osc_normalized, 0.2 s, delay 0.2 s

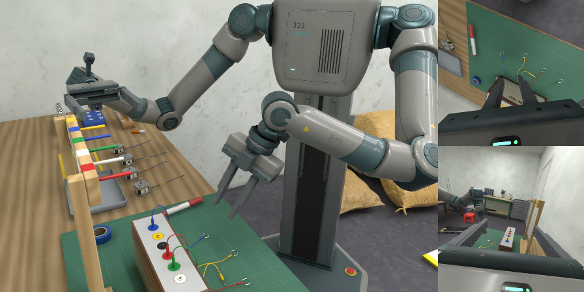R 593 -401 342, 52 85 -7, 85 -52 3, 128. L 600 -93 150, 16 -40 -90, 18 91 -37, 39. Camera 1254 196 628, -83 -38 -41, -42 91 -1

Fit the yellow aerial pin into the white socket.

[0.000, 0.000, 0.000, 0.000, 0.000, 0.000, -1.00, 0.032, 0.034, -0.120, -0.010, 0.034, 0.365, 0.39]
